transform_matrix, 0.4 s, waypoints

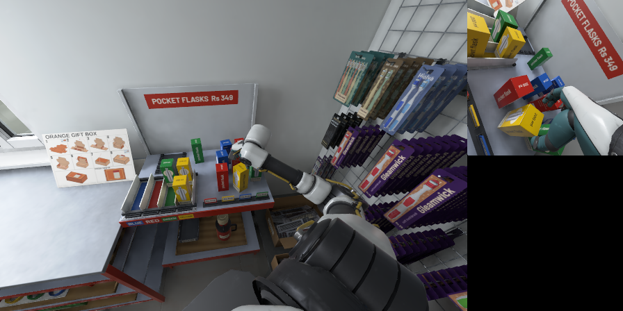R 438 -426 188, -1 -18 -98, 100 -6 0, 70, tips 15 4 124, 24 89 125, 7 89 125, -10 40 66, -21 39 60. Base. Head -40 40. Camera 58 -60 674, 58 -49 -65, -64 -77 0
matrix: 0.055 0.998 -0.013 0.438 0.983 -0.057 -0.177 -0.426 -0.177 -0.003 -0.984 0.188; gripper: 0.070; thumb: 0.015 0.004 0.124; index: 0.024 0.089 0.125; middle: 0.007 0.089 0.125; ring: -0.010 0.040 0.066; little: -0.021 0.039 0.060
base: 0.000 0.000 0.000
head: -0.697 0.701

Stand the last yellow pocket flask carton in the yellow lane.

matrix: 0.055 0.998 -0.012 0.441 0.983 -0.056 -0.177 -0.427 -0.178 -0.002 -0.984 0.169; gripper: 0.071; middle: 0.006 0.090 0.125; little: -0.021 0.039 0.059
head: -0.695 0.701
